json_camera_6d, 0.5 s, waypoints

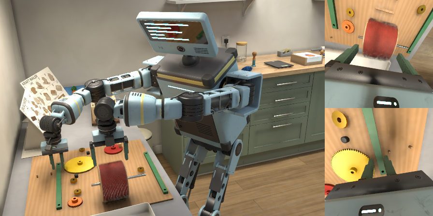R -476 263 1467, 3 93 36, -95 14 -27, 29. L -197 197 1230, 4 93 36, 95 -14 27, 110. Base. Camera 1620, -4 -93 -36
{"right": {"position": [-0.476, 0.263, 1.467], "rotation": [0.298, 0.334, -0.894, -0.954, 0.137, -0.266], "gripper": 0.029}, "left": {"position": [-0.197, 0.197, 1.230], "rotation": [-0.298, -0.328, 0.896, 0.954, -0.142, 0.265], "gripper": 0.110}, "base": [0.000, 0.000, 0.000]}

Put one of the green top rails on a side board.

{"right": {"position": [-0.479, 0.284, 1.477], "rotation": [0.298, 0.334, -0.894, -0.954, 0.137, -0.267], "gripper": 0.029}, "left": {"position": [-0.199, 0.238, 1.247], "rotation": [-0.298, -0.328, 0.896, 0.954, -0.142, 0.265], "gripper": 0.110}, "base": [0.000, 0.000, 0.000]}
